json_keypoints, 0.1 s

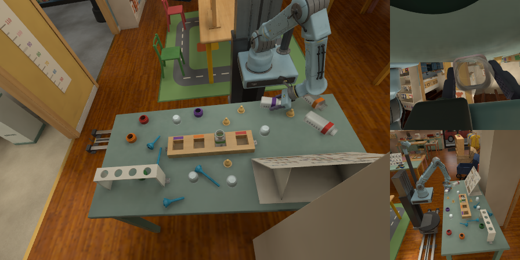R 406 -2 25, -23 -74 -63, 95 -30 0, 57. Base. Camera 1085 -319 806, -56 -10 -82, 1 99 -13
{"arm": {"points": [433.9, 87.4, 100.7, 369.1, 9.7, 25.6, 442.5, -13.2, 25.4]}, "base": [0.0, 0.0, 0.000]}

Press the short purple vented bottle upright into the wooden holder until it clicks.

{"arm": {"points": [435.0, 85.6, 97.8, 370.4, 7.9, 22.5, 443.8, -15.0, 22.4]}, "base": [0.1, -0.2, 0.000]}
